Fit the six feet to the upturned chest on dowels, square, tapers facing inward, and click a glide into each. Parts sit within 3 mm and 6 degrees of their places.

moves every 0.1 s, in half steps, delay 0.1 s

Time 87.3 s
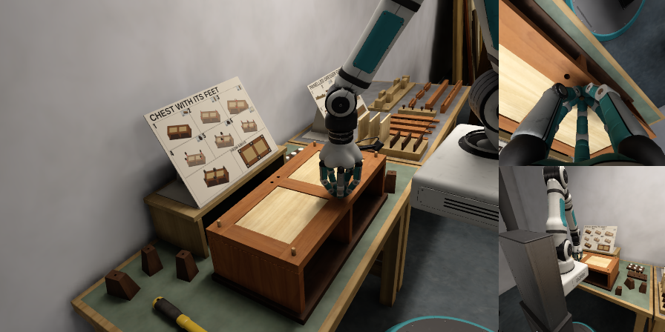C527 R545630453500600501427500432004t500491646i509498647m506508647r494509646l490497646e601484438

R503524500t501525481i470509476m477469466
R503526500t501525481l536511466
R503526500t501525481i471509477m477470467r517474476
R503526500t500524482i467510470m479471470r519472471l533510471
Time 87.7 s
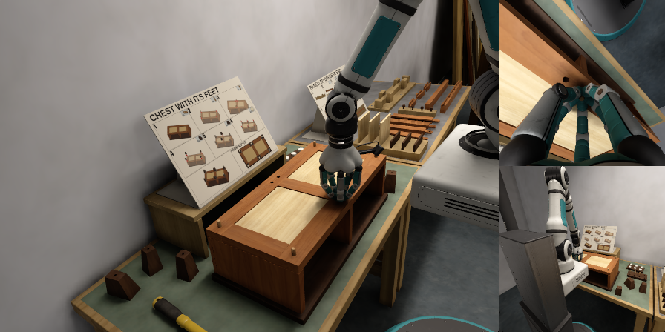C527 R545633453499600501427500432003t500491645i509498646m505508646r495509646l491497646e598485439

R503526500
R503528500
hold
R504526502
R504516502
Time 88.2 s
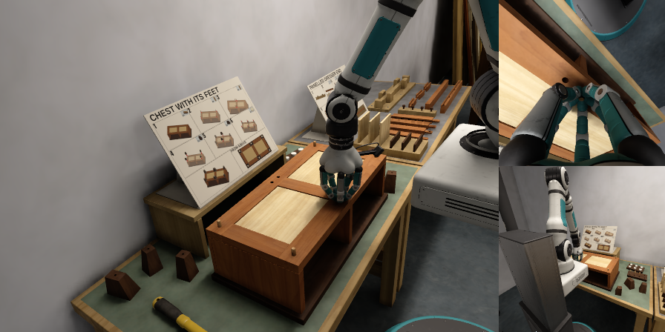C527 R545633453499600501427500432003t500491646i509498646m505507646r495508645l491497646e598485439

R503504500
R503498500
R504494502
R503492500
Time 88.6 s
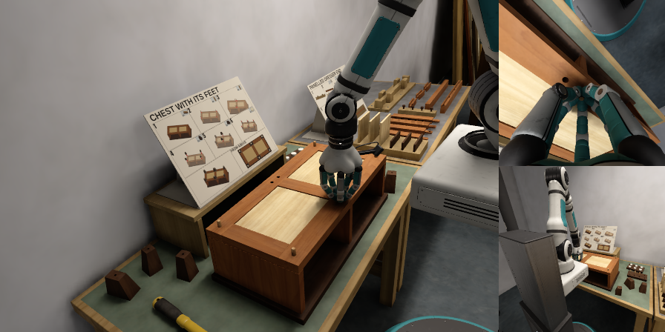C527 R545633453500600501427500432003t500491646i509498646m505507646r495509646l490497646e599485439

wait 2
Rt500513492i482505488m488484487r511484488l519506488
Rt500499500i499500500m500499500r500499500l501500500
Ri501500500m500501500r500501500l499500500
Rr500500499
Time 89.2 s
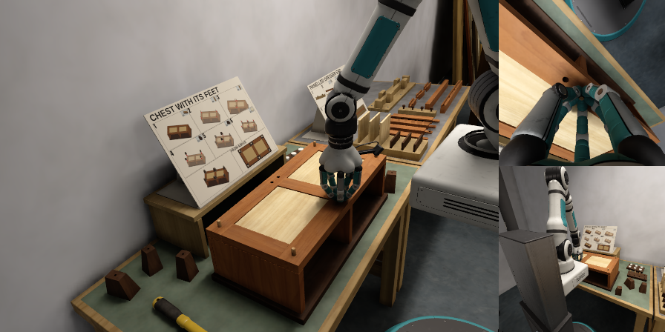C527 R545632453500600501427500432007t500489647i511497647m507509647r494510647l488497647e599484439

Rt500500499i500500499m500500499r500500499l500500499
Ri500500499m500500499r500500499l500500499
Rt500496499i504498499m503503499r497503499l496499499
Rt500491500i509496499m506507499r495506499l493497499
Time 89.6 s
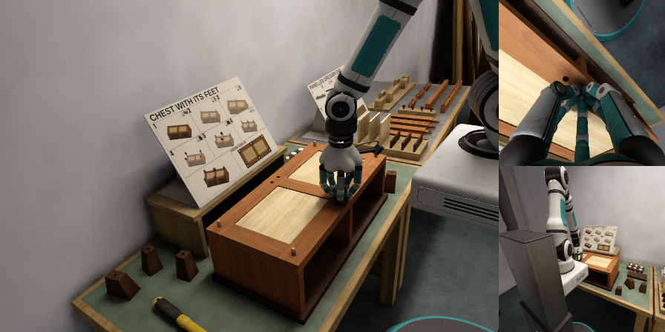C527 R545632453500600501427500432010t500487646i512497646m507510647r493511646l487496646e600484439

Ri508496500r495506500l493497500
Rt500495501i505498501m503505501r497504501l496498501
Ri502499501m501502501r498501501
hold
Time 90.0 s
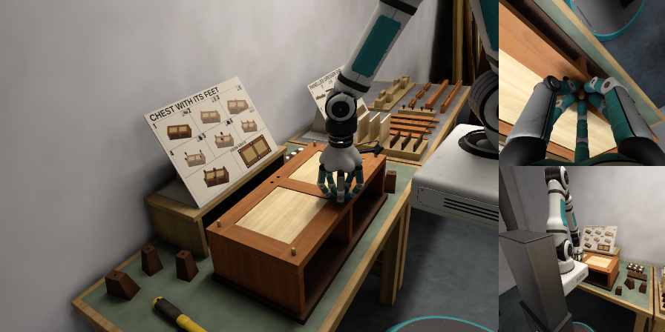C527 R545632453500600501427500432025t500480646i519494646m512516647r488517646l481494647e600484439

R503492500t500499500i502499500m501501500r499501500l499500500
R503478500
R504460509500502500500
R505444524500504500500
R507442552500510500500
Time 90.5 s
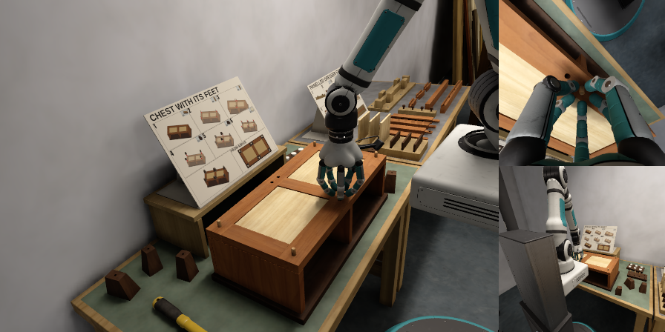C527 R545624456500600501426500433027t500479646i521493646m513517647r488517646l480494647e607482437

R512454586500516500500
R514470612500518500500
R516486624500520500500
R515498626500524500500
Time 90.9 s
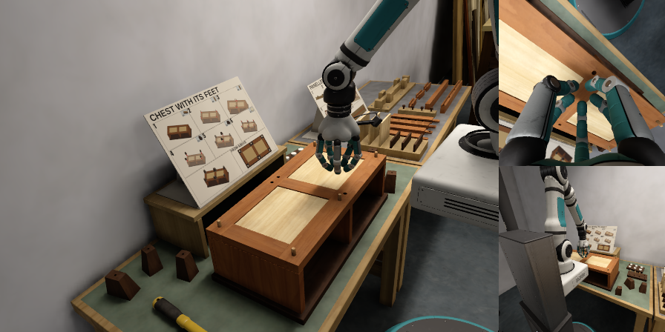C527 R548617474500600500419500442027t500479646i521493646m513517647r488518646l480494647e610482441

R517504628502528499500
R517510628502528499500
R517514628502528499500
R517518628502530499500
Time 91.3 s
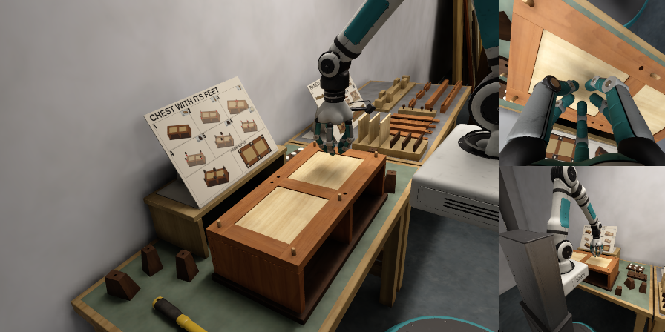C527 R551619506500600500408500462027t500479646i521493646m513517647r488518646l480494647e603486454

R518520627503532500500
R518520627503532500500
R515520626502532499500
R515522626500532500500
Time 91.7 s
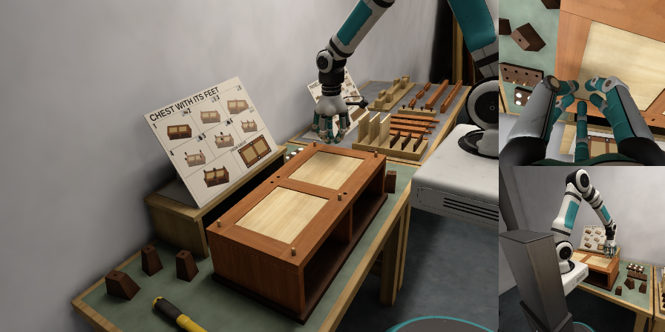C527 R554623534500600499401500485027t500479646i521493646m513517647r488518646l480494647e599494471

R517526625501530502500
R517528622503528500500
R516532621503528500500
R515538619503528500500
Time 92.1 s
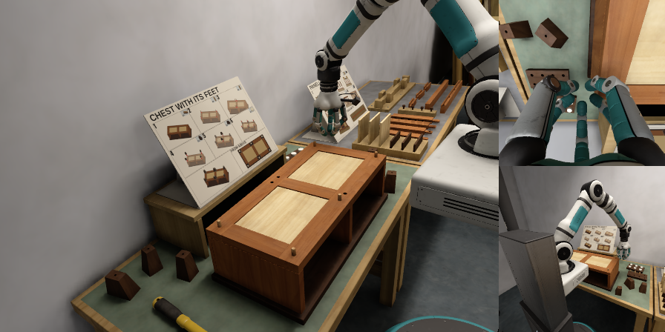C527 R557628558500600499400500504027t500479646i521493646m513517647r488518646l480494647e596507488

R514544618502526499500
R513554610502522499500
R512568602501518502500
R510574580501514502500
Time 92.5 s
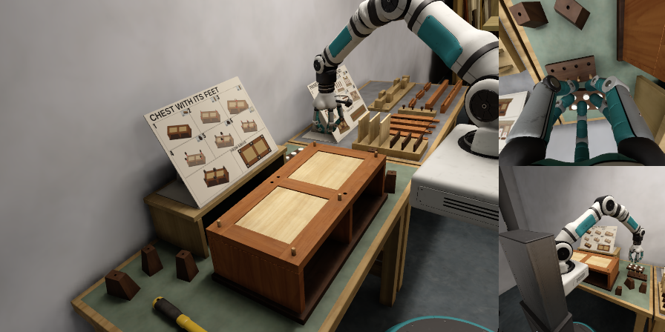C527 R560639583501600499403501523027t500479646i521493646m513517647r488518646l480494647e595529505

R507574552503510500500
R503564528503506500500
R500552507
R499538498
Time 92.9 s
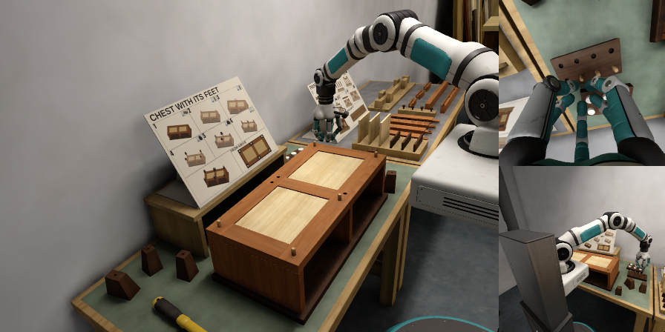C527 R562656594500600499404500529027t500479646i521493646m513517647r488518646l480494647e595544511

R499524498
R499512498
R500504497
hold
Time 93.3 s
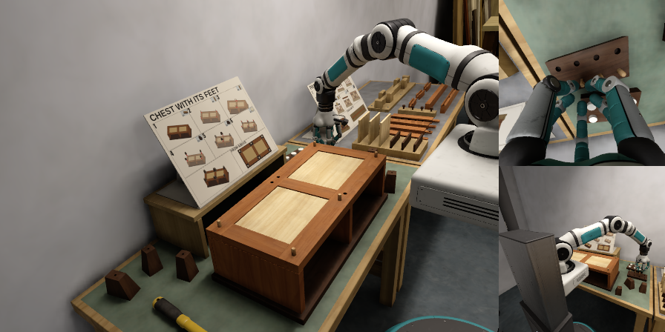C527 R561659594500600500404500529027t500479646i521493646m513517647r488518646l480494647e594547512

hold
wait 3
R499498496
hold
hold
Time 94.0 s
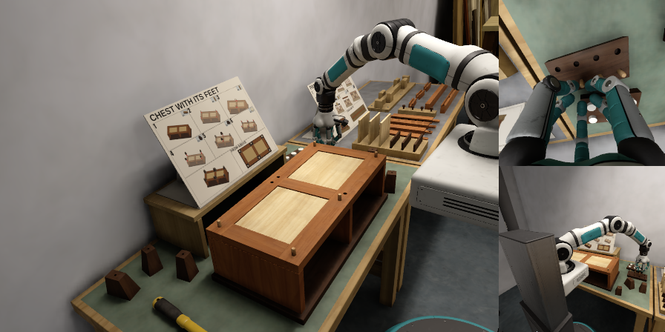C527 R561660594500600500404500529027t500479646i521493646m513517647r488518646l480494647e594546511

hold
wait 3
R502510499
R502524499
R502530499
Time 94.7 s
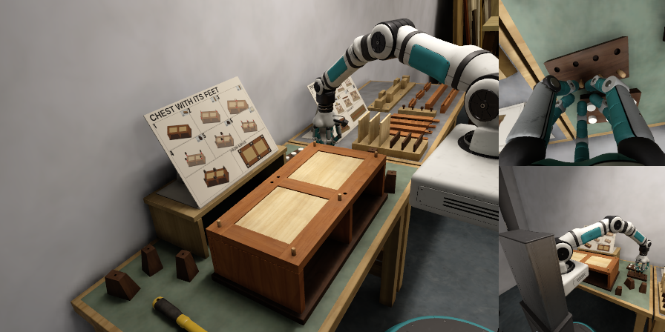C527 R561662594500600500404500529027t500479646i521493646m513517647r488518646l480494647e594548512

R500526500t500501500i499500500m499499500r500499500l502500500
R500522497t500505500i496501500m497496500r502496500l505501500
R500516497
Rt500505500i496502500m497496500r503496500l505502500
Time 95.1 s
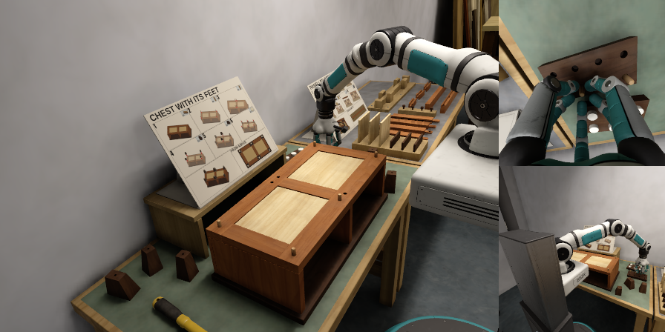C527 R561668594500600500404500529021t500482646i518494647m511515647r489515647l483494647e594552513

Rt500505500i495502500m497496500r503496500l505502500
Rt500504500i495502500m497496500r503496500l505502500
Rt500505500i495501500m497496500r503496500l506502500
Rt500505500i495502500m496495500r503496500l506502500
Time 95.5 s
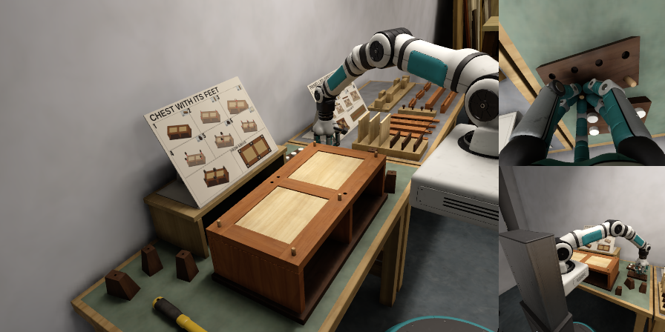C527 R561668594500600500404500529011t500487647i514496647m508511647r492511647l488496647e594553513

Rt500505500i495502500m496495500r503496500l506502500
Rt500501500i494502500m499499499r504495500l506502501
Rt500500499i498500499l502501498
Rt500506496i493502495m494492494r504494495l510503493
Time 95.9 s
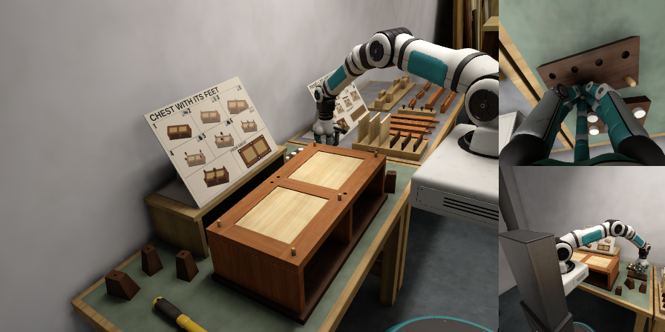C527 R561668594500600500404500529008t500489647i511496649m508510648r493509649l490497650e594552513

Rt500510494i487504491m490487491r507490491l515505488
Rt500511494i485505490m490486491r508489490l517506489
R502494499
R502488499l516505490
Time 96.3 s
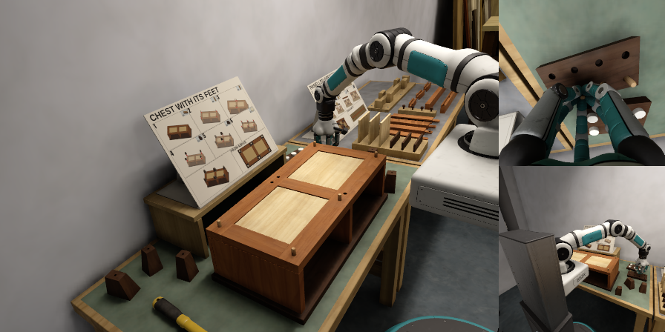C527 R561668594500600500404500529005t500490646i511496647m506509647r494508647l491497648e594552513

R500480497m491486491
R500474497t500510495i485505491
R500472497r509489491l517506489
R502472499t500511494m490485490r509488491
